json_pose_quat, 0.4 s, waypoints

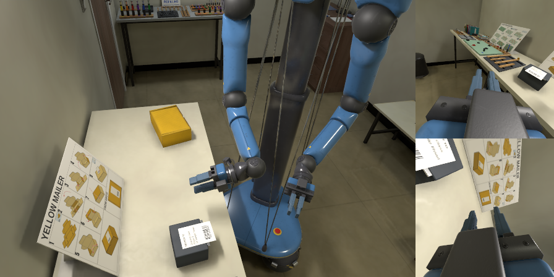R 494 -169 154, 52 -80 -31, 17 -26 95, 40. L 427 176 132, 99 4 -10, 4 -100 3, 16. Base. Camera 1059 149 929, -69 -33 -65, -44 90 2
{"right": {"position": [0.494, -0.169, 0.154], "rotation": [0.564, 0.775, 0.232, 0.167], "gripper": 0.040}, "left": {"position": [0.427, 0.176, 0.132], "rotation": [0.004, -0.743, -0.024, -0.669], "gripper": 0.016}, "base": [0.000, 0.000, 0.000]}

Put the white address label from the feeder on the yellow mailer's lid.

{"right": {"position": [0.492, -0.170, 0.154], "rotation": [0.564, 0.775, 0.232, 0.168]}, "left": {"position": [0.426, 0.176, 0.133], "rotation": [0.005, -0.742, -0.024, -0.670]}, "base": [0.039, 0.059, 0.128]}
